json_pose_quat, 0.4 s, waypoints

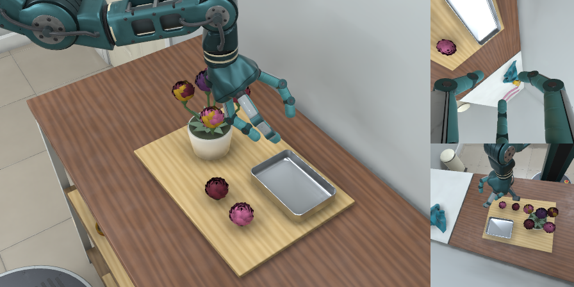R 554 -463 274, 26 -63 -74, 30 -67 68, 70, tips 0 -47 153, 36 21 153, -36 21 153. Base. Camera 40 -948 915, 44 57 -70, 76 -65 -4
{"arm": {"position": [0.554, -0.463, 0.274], "rotation": [0.358, 0.912, 0.192, 0.065], "gripper": 0.070, "thumb": [0.000, -0.047, 0.153], "index": [0.036, 0.021, 0.153], "middle": [-0.036, 0.021, 0.153]}, "base": [0.000, 0.000, 0.000]}

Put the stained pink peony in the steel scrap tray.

{"arm": {"position": [0.551, -0.462, 0.276], "rotation": [0.373, 0.919, -0.045, 0.118], "gripper": 0.052, "thumb": [0.000, -0.033, 0.151], "index": [0.024, 0.014, 0.150], "middle": [-0.024, 0.014, 0.150]}}
